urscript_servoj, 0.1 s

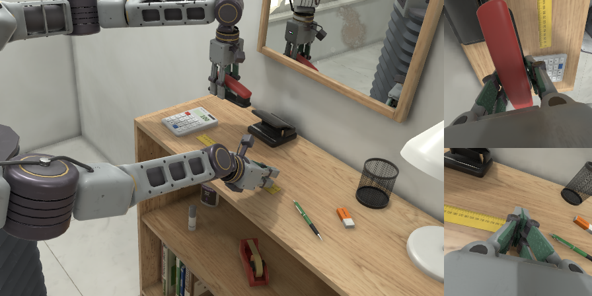R joints 74 -19 -105 37 -132 18 -133, 720 332 32, 61 60 -52, 70 -71 -1, 0. L joints 54 69 -43 77 75 -98 -38, 573 605 127, 1 0 -100, -63 -78 -1, 38. Torso joints 353. Camera 644 -643 753, -4 83 -55, 99 10 7
servoj([1.2934, -0.3233, -1.8386, 0.6522, -2.3032, 0.3099, -2.3276]) # right
rq_move(255) # right
servoj([0.9368, 1.2121, -0.7590, 1.3384, 1.3113, -1.7093, -0.6634]) # left
rq_move(170) # left
set_torso([0.353])

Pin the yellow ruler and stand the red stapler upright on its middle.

servoj([1.2880, -0.3293, -1.8447, 0.6403, -2.2841, 0.3083, -2.3428]) # right
servoj([0.9489, 1.1652, -0.7736, 1.4142, 1.3017, -1.7267, -0.5777]) # left
rq_move(197) # left
